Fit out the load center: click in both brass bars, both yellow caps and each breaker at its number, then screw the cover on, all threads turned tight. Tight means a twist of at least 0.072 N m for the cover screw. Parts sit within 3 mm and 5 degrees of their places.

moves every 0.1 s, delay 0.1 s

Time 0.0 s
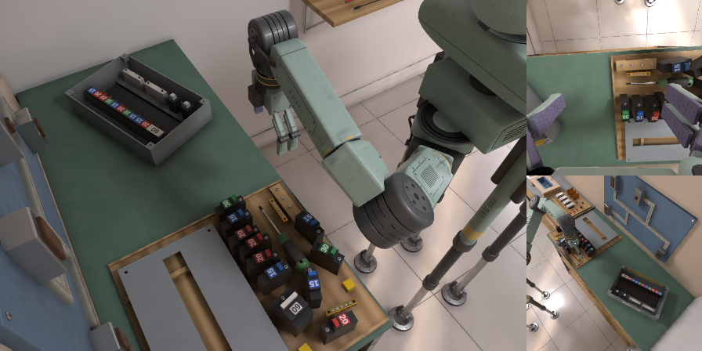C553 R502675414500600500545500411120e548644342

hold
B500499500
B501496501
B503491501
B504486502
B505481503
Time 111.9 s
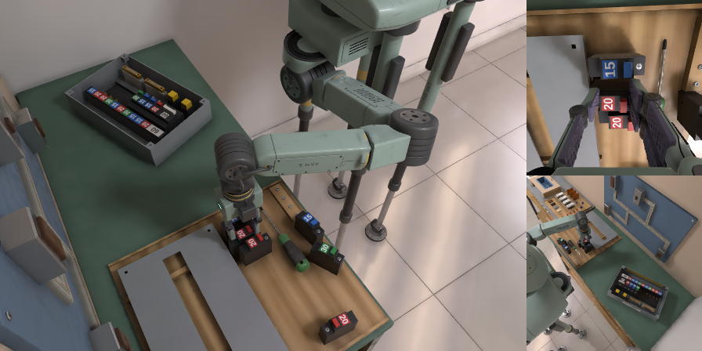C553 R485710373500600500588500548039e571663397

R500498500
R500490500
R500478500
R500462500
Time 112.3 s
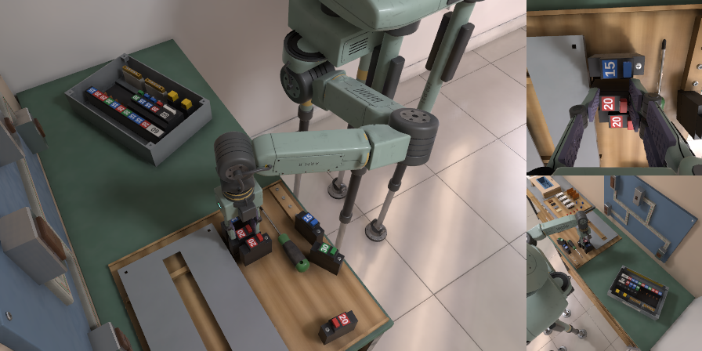C553 R485708373500600500588500548039e570661398

R499451501
R494454508500499500500
R486461518500498500500
R477474531500497500500e481487496
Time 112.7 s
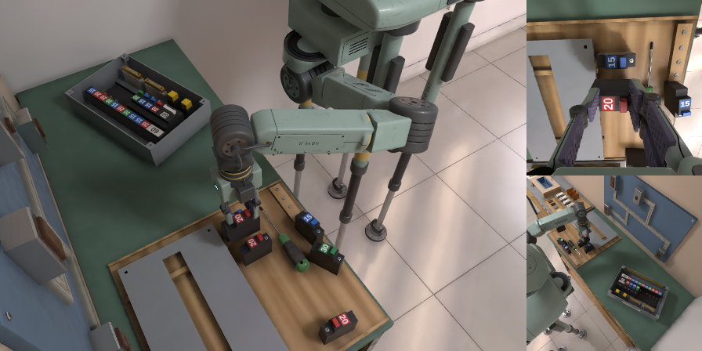C553 R483690375500600500587500549039e566652399

R470483540500496500500e477493492
R466492546500495500500e472498488
R464496547500495500500e469496489
R464499547500495500500e466495490
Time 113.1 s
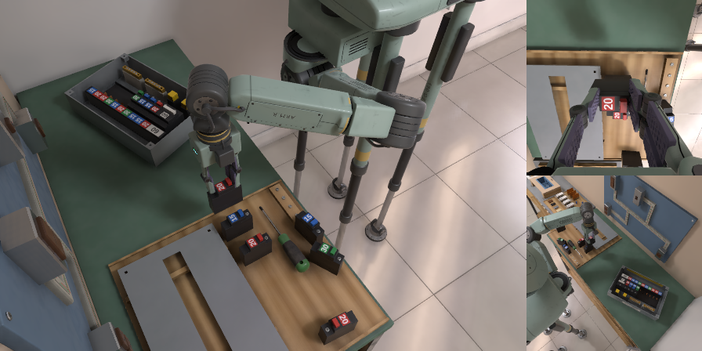C553 R471683392500600499584500554039e555649395

R465499547501495500500
R465499547501495501500
R465500547500495501500e461489497
R465500546500495501500e456495495
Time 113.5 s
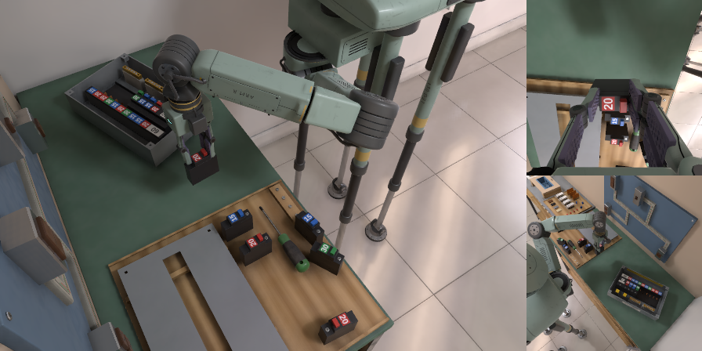C553 R458683409501600500581500559039e544645394

R464500547501495500500e449501494
R465500546501495500500e446500499
R465500547500496501500e445503501
R465500547500495501500e445501506
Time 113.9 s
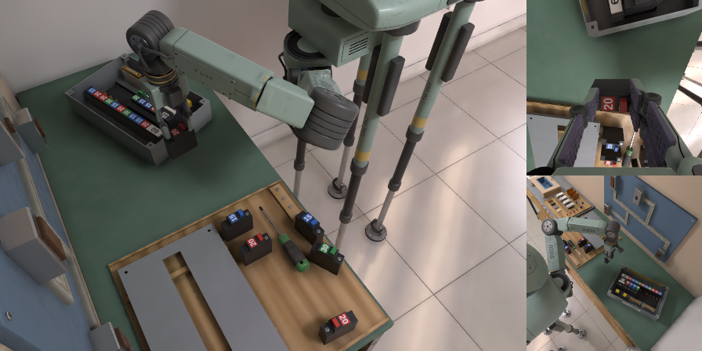C553 R442683430501600500576499565039e518644393

R464500548500495501500e442504509
R464500547500495500500e443503514
R465500547500495501500e448498520
R465499547500495501500e449500523
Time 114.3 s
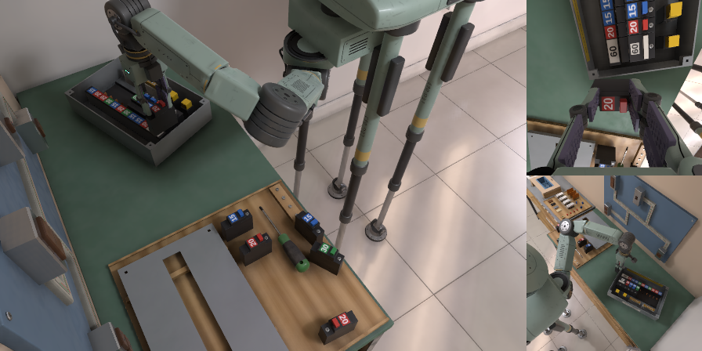C553 R429683448501600500572500570039e500645397

R465499547500495501500e447504526
R465500546501496500500
R465500546501495501500
R465500546500495501500
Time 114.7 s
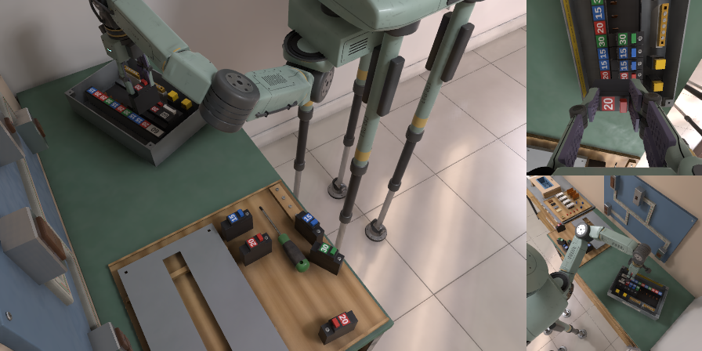C553 R415683467501600500567500574039e479645408

R467502544500496501500e461503536
R475507532500497501500e467515525
R483511521
R492509508500499501500
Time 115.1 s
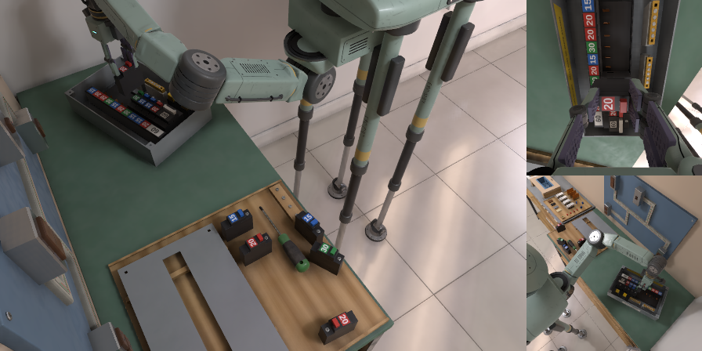C553 R402685485501600499562500579039e461648423

hold
hold
hold
hold
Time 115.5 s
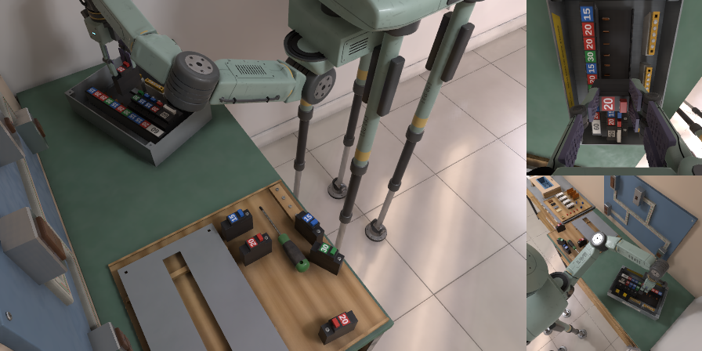C553 R400687487500600500561500579039e461648423

hold
R501509500
R501521499
R501537499
R501544499
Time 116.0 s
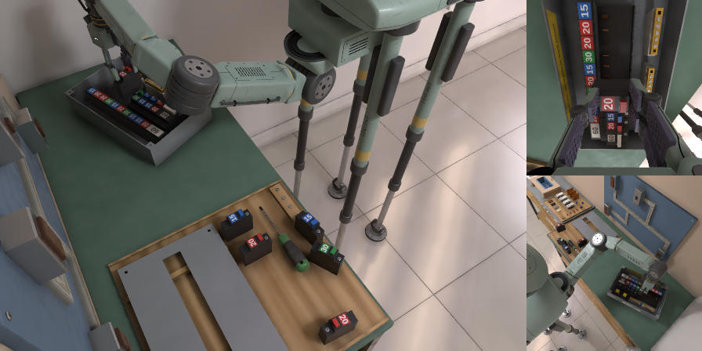C553 R401692487500600500562500579039e461650422

R501539500
R500529499
R500520499
R500515500
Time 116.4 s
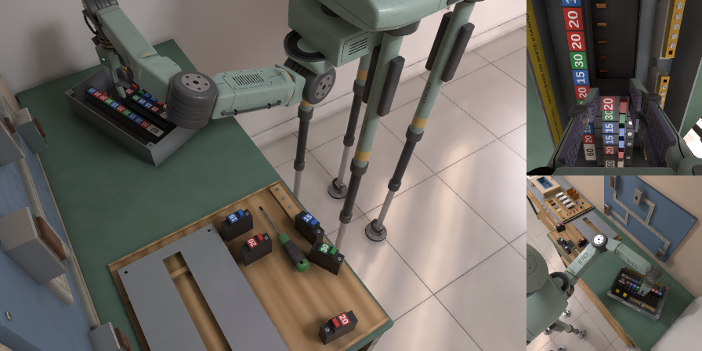C553 R401708486500600500562500579039e460657418

R500512500
R500514499
R500515499
R500514499
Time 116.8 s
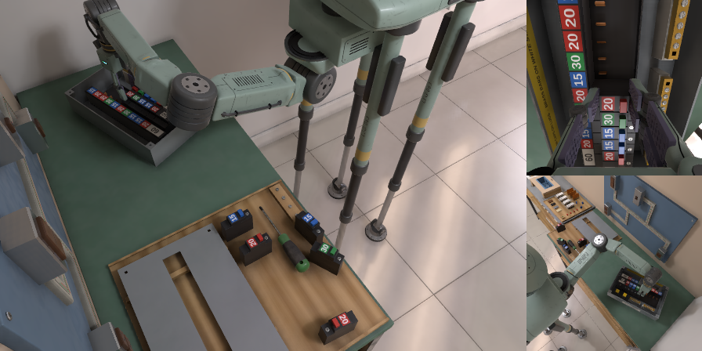C553 R401709486500600500561500579039e459658418

R500510499
R500505499
R500501499
R500498499
R500497499
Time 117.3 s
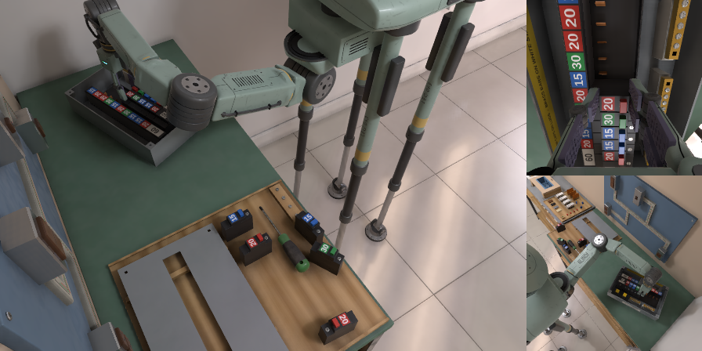C553 R401709486500600500561500579039e460658418

hold
hold
R500498499500500500510
R500498499500500500509
hold
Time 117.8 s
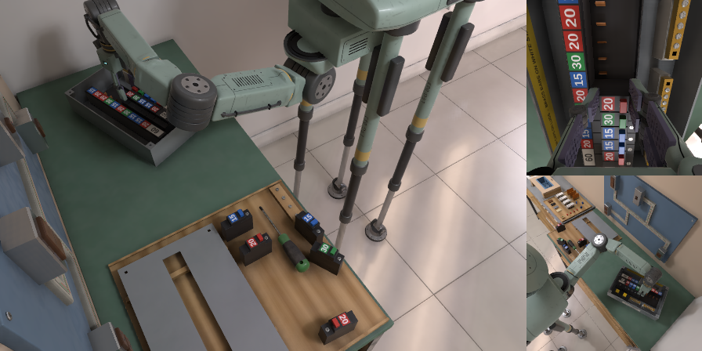C553 R401709486500600500561500579041e460658418

hold
hold
hold
R501494500
R501485499
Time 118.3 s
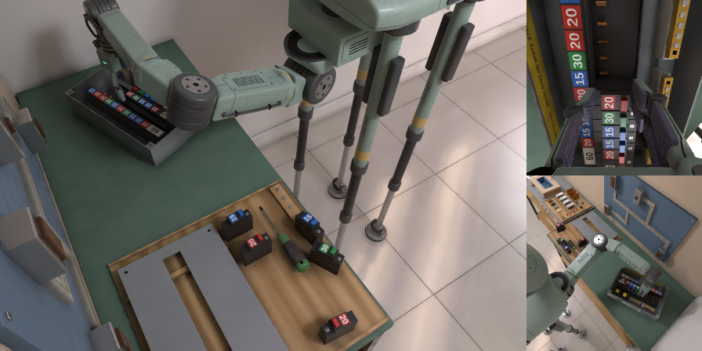C553 R401708486500600500561500579048e460657418

R506478492500501500506
R516475479500502500500
R526479467500503500500
R531485459500504499500
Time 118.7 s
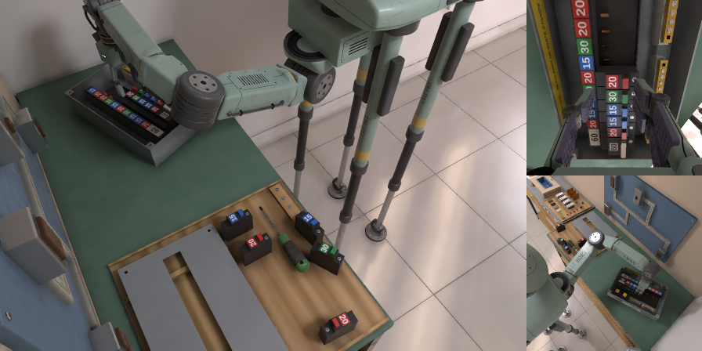C553 R407698479499600500563500577054e467653413

R534492456500505499500
R535497454500505499500e541509465
R536500454500505499500e542513467
R534501455500505499500
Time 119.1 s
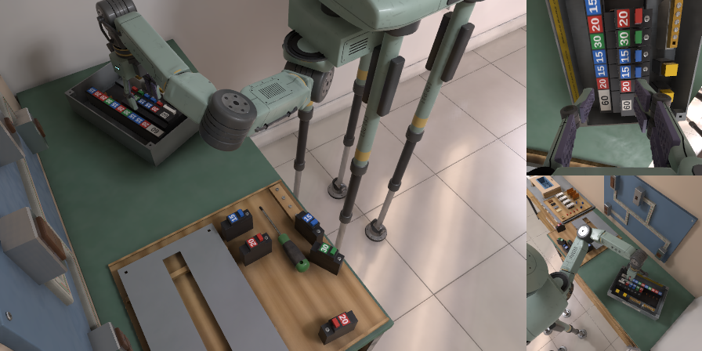C553 R421696461499600500569500573054e484656399

R535501454499505499500
R535500455499505499500e551503479
R536500454500504499500e558498483
R535500455500504499500e557500486
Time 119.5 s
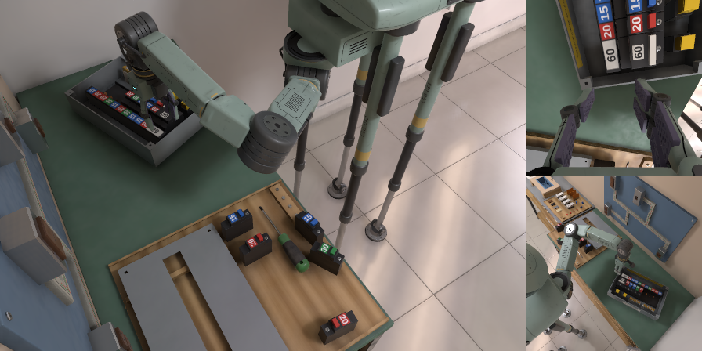C553 R433696444500600500573500568054e499658391

R535500455500505499500e558497492
R535501454500505499500e558501494
R535501454500505500500e557501499
R535500454500505500500e556500503
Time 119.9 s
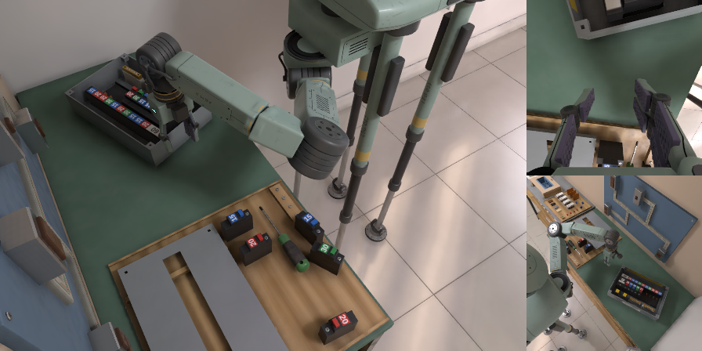C553 R450696423499600501578500563054e529659386

R535500455499504499500e554495508
R535500456499504499500e549495511
R534500455499505499500e544501510
R534500454500505500500e543498514
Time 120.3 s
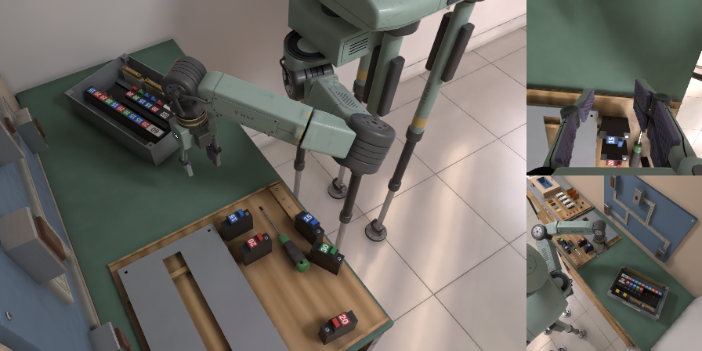C553 R462696407500600500581500558054e546658389

R533502456500504500500e538500514
R534506457499504499500e534506512
R528511464499504499500e526503511
R518516476e518499509
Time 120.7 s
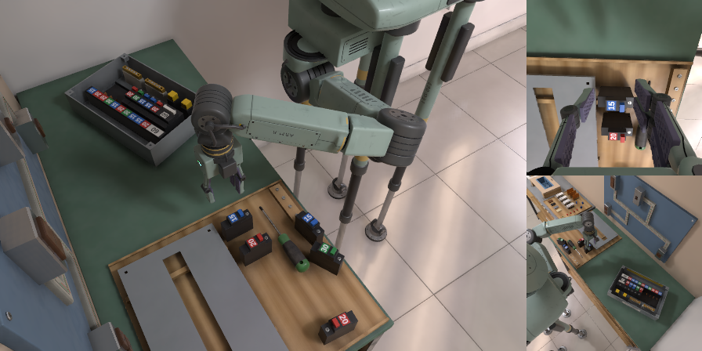C553 R476698389500600500585500553054e562659394

R508514488500501500500e509499505
R503507496
hold
hold
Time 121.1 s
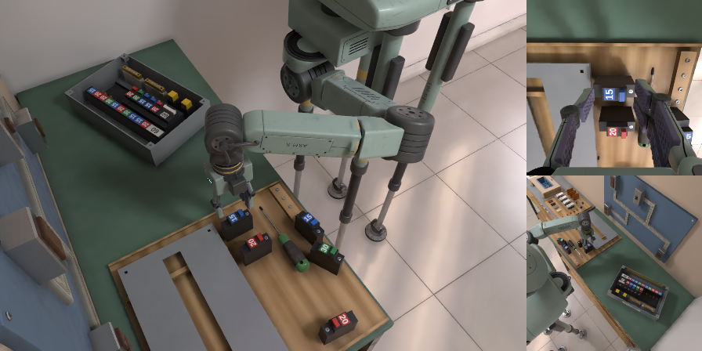C553 R480702384500600501586500551054e568659397

hold
R499509500
R499518500
R500521501
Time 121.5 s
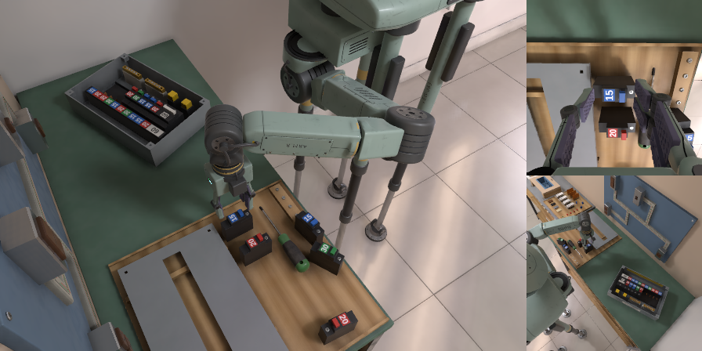C553 R480706384500600500586500551054e568661396

R500516501
R500509500499500500500
R500503500
hold
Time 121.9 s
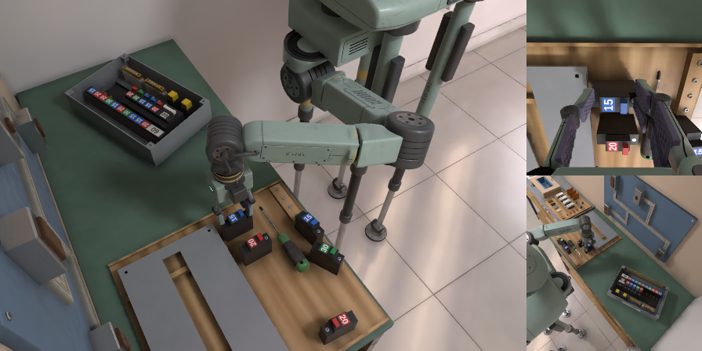C553 R480710384500600500586500551054e568663396

R500499500500500500476
hold
R500500500
hold
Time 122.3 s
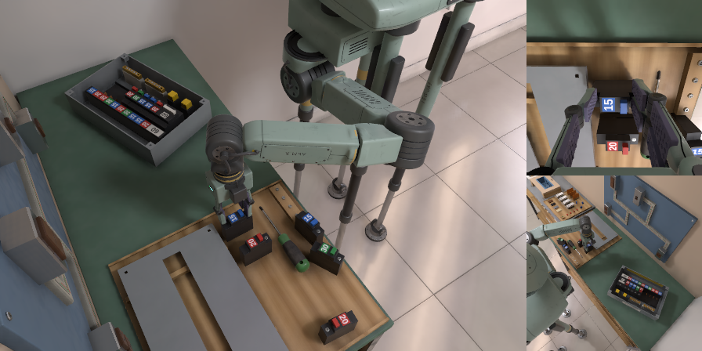C553 R480710384500600500586500551043e568663396

hold
hold
hold
hold
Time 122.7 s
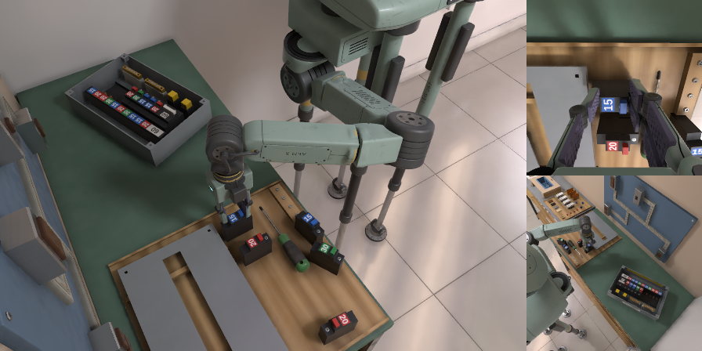C553 R480710384500600500586500551039e568663396

R500499500
R499491501
R497480503
R492467511500499500500
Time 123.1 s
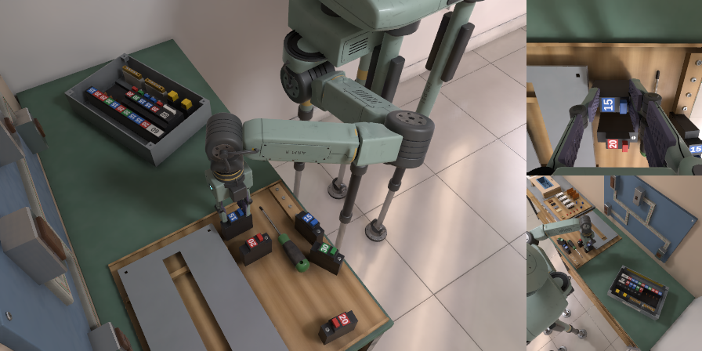C553 R479708384500600500586500551039e568662396

R485460519500498500500
R477461529500497500500
R471469535500496500500
R468476540500496500500e464486492
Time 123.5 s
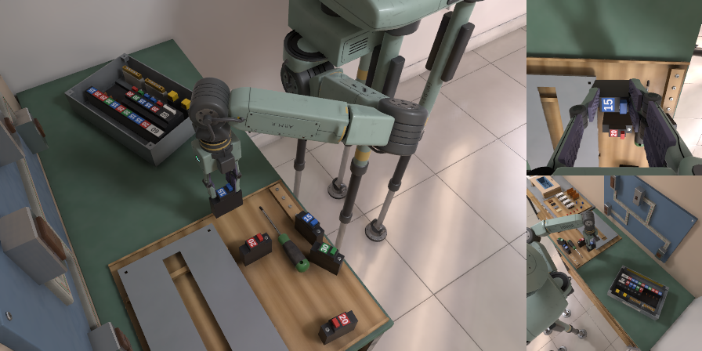C553 R472693393500600500584500554039e562654396

R467482542500496500500e461491491
R466486543501496500500e460486495
R466489543501496500500e460481500
R465492544500496501500e455491496
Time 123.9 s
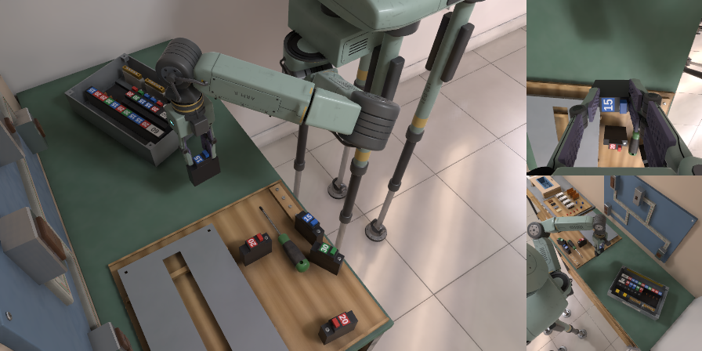C553 R459686410501600500581500559039e547647394

R465495544500495501500e451496496
R464496545501495500500e446501496
R465497544501496500500e447499501
R464499545500496501500e443504502
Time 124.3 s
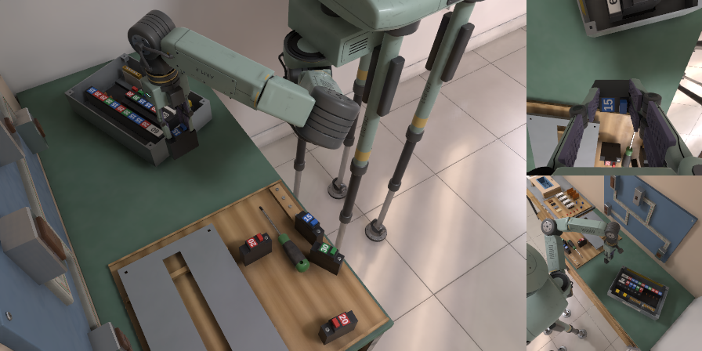C553 R442683431501600500576499565039e521644393

R465500544500495501500e445502507
R465500544500495501500e443506510
R464500545500496500500e446501516
R465500545500496500500e449498521
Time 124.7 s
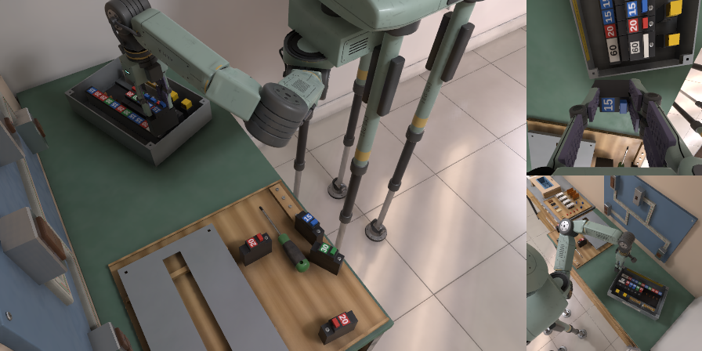C553 R428683450501600500572500570039e497645397

R465499543500496501500e450503523
R465499545500496501500e451504526
R465500544500496501500e456500530
R465499544500495501500
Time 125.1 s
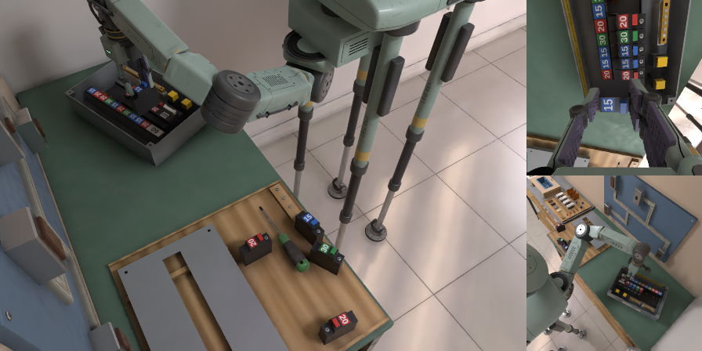C553 R415683465501600499568500573039e482645405

R464500544500495501500
R465501543500496501500
R467503541500496501500
R475506531501497501500
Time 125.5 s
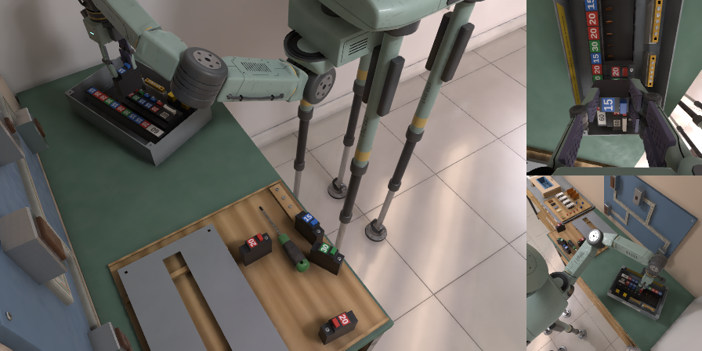C553 R401684484501600499563500577039e465644421

R484510519501498501500
R492508507
hold
hold
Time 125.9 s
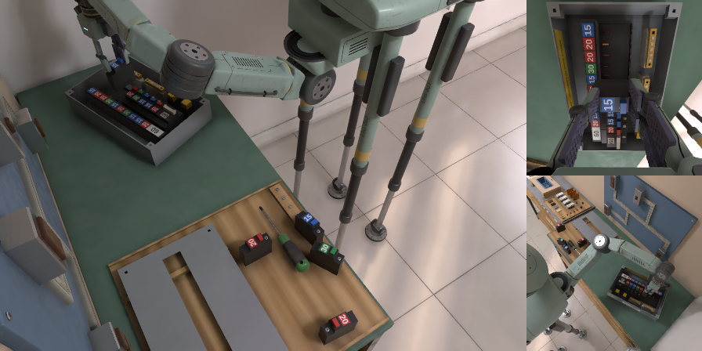C553 R395687491500600500561500579039e458645429

hold
hold
R501510499
R501521499
R501537499
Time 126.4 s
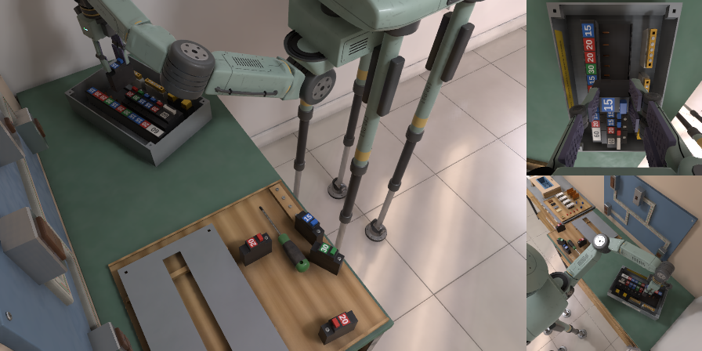C553 R395689491500600500561500579039e458647428

R501544499
R501540499
R500527500
R500518500
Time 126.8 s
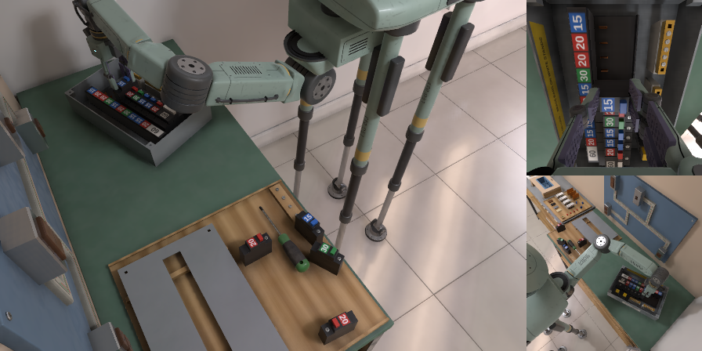C553 R396705490500600500561500579039e457653425

R500515500
R500513500
R500515500
R500516500
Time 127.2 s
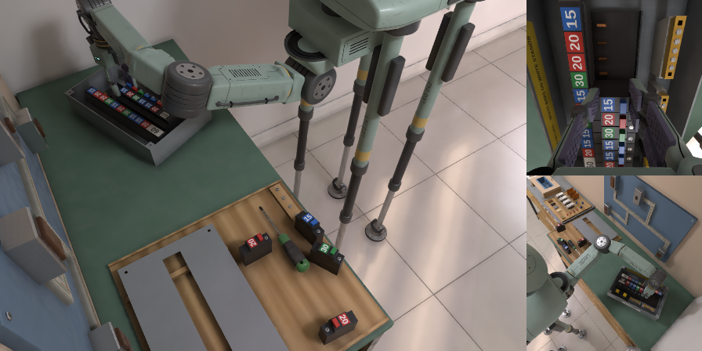C553 R396708490500600500561500579039e457654424

hold
R500510499
R500505499
R500501499
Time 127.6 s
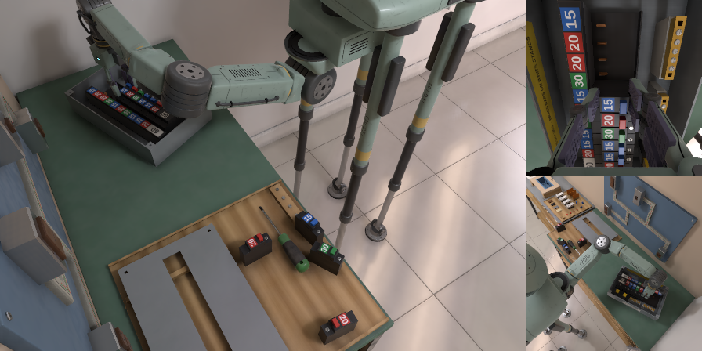C553 R396709491500600500561500579039e457655424

R500498499
hold
hold
R500498499500500500510
R500498499500500500509
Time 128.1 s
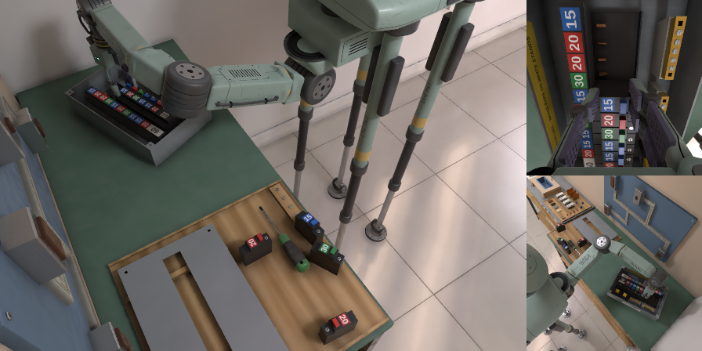C553 R396709491500600500561500579039e457654424

hold
hold
hold
hold
R501495500
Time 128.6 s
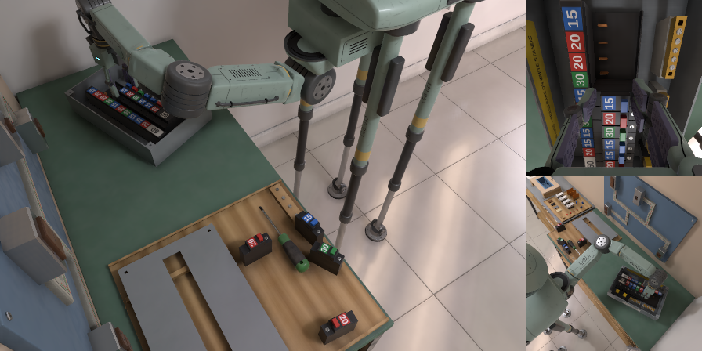C553 R396708490500600500561500579048e457654424

R502487499
R508480493500503500506
R520479482500506500500
R531483471500509500500
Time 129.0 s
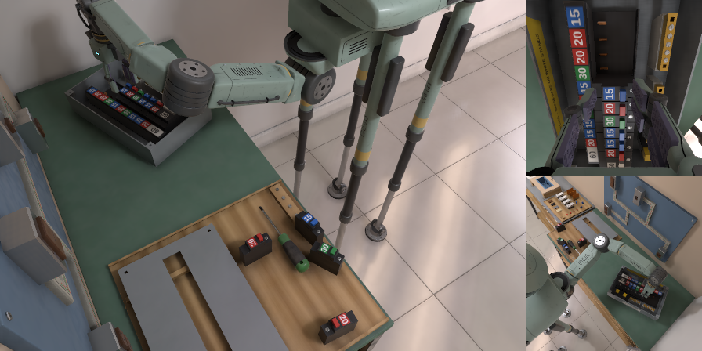C553 R398703489500600500563500577049e458652424

R538490464500511499500
R540496462500513499500
R542500461500513499500
R543500460499513499500
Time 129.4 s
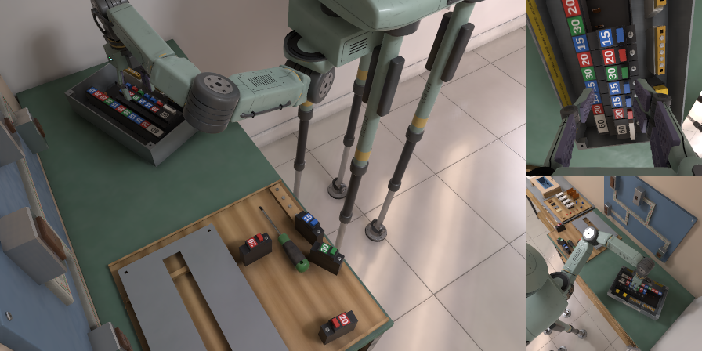C553 R413699474499600500575500566054e472650410

R542500461499513499500
R542501460500513499500
R543501460500513499500
R541501462500512499500
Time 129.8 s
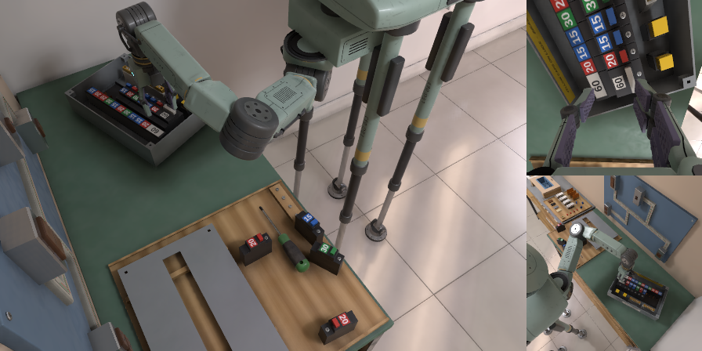C553 R433699456499600500587501550054e495656393

R542500461500513499500e554511480
R542500460500513499500e559506485
R543500460500513499500e564501491
R543501461500513499500e567501496
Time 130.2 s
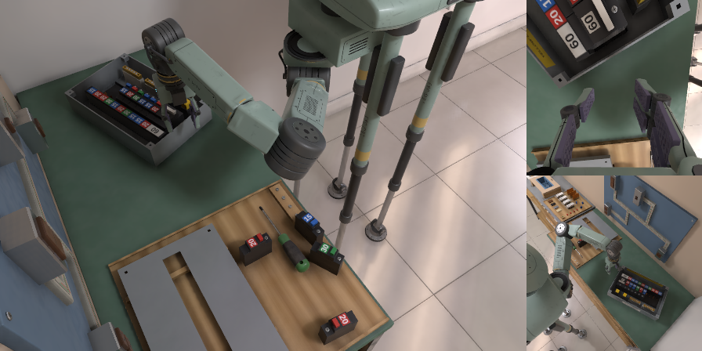C553 R447699442499600500594501535054e512659387

R542500461500513499500e569498502
R542500461499513499500e568497508
R542500460499513499500e566498513
R542501461500513499500e563501517
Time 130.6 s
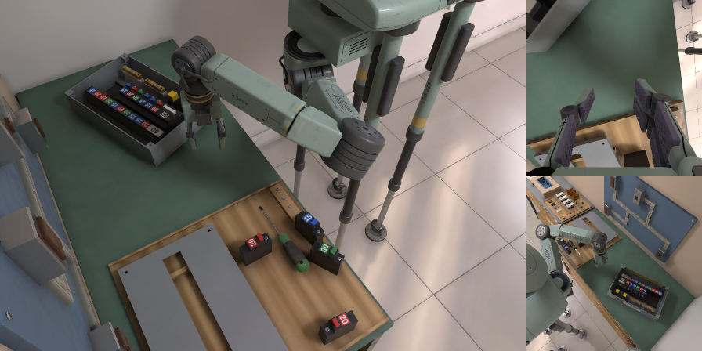C553 R465699426499600500598501517054e541659387

R542500461500513499500e560500522
R542500461500513499500e557501525
R541500462500512499500e551498528
R541500461500512499500e547498530
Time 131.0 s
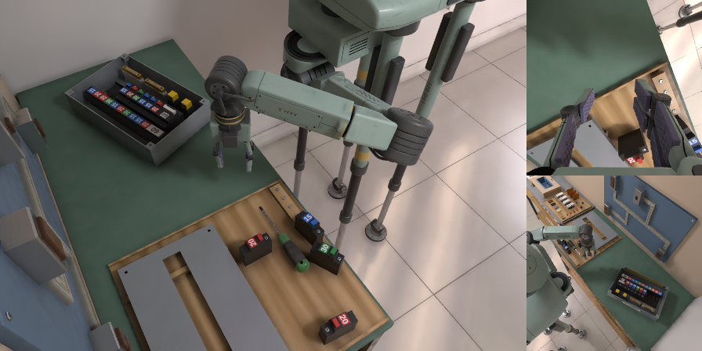C553 R482699410500600500600500499054e566660396

R541500461499512500500e541499530
R541500461499513500500e536497531
R542500461499513500500e532493533
R542500461499513499500e526496528
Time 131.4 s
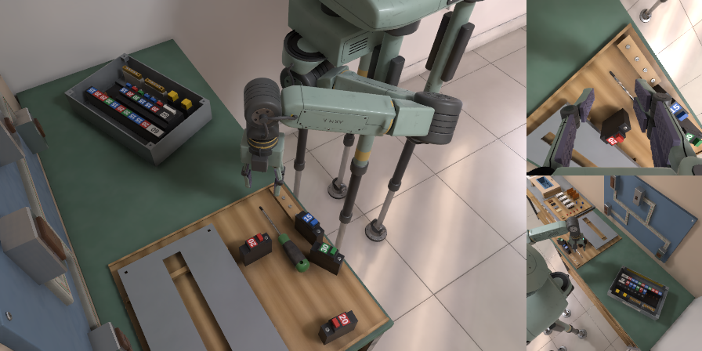C553 R501699392499600500598501479054e587659412

R542500461499513499500e520497524
R541500462500513499500e516498520
R541500461500513499500e513504514
R541500461499513500500e510511508
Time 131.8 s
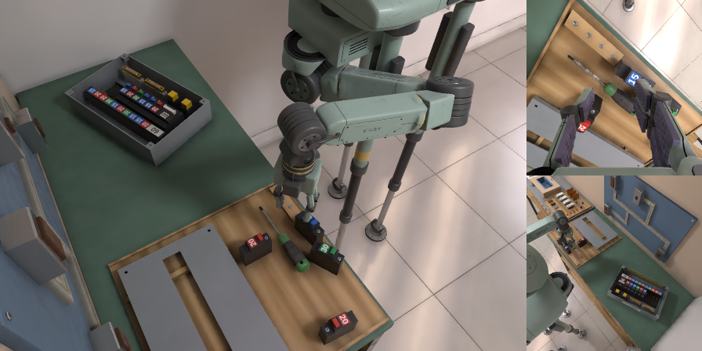C553 R516699378500600500593500464054e593659419

R540502462499512500500e508512505
R533505469499510499500e505500507
R523510478499508499500e503495507
R512510488e502497504
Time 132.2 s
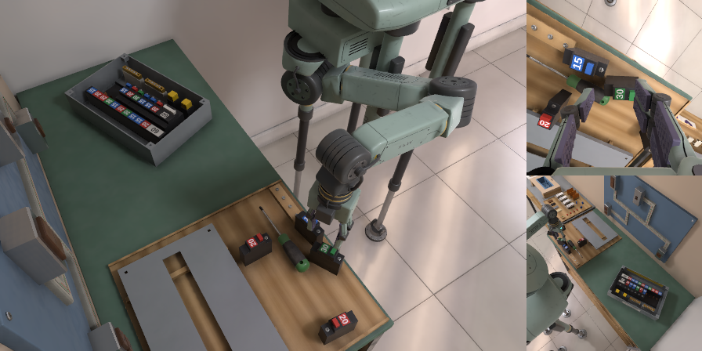C553 R531700364499600500586501450054e597662422

R504506495
hold
R500500500500500500500
R500500500
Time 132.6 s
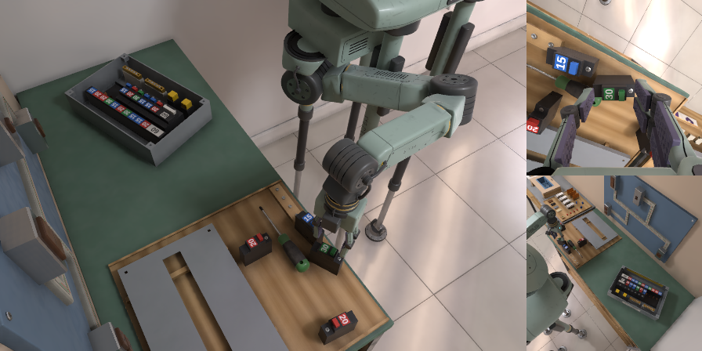C553 R533702362500600500585500448054e598662423

hold
R499505500
R499513500
R500519500
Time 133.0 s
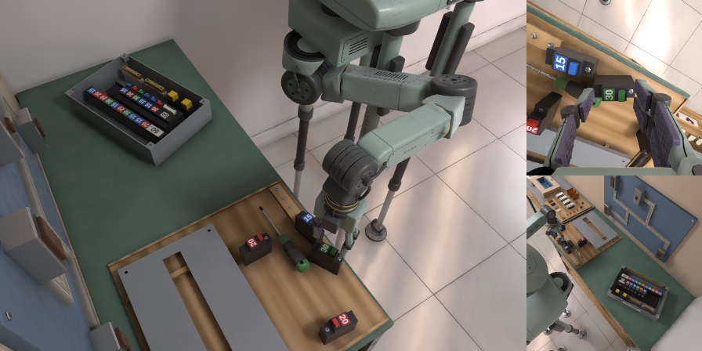C553 R533703362500600500585500448054e598662423

R501519501500499500500
R500512501
R500506500
hold
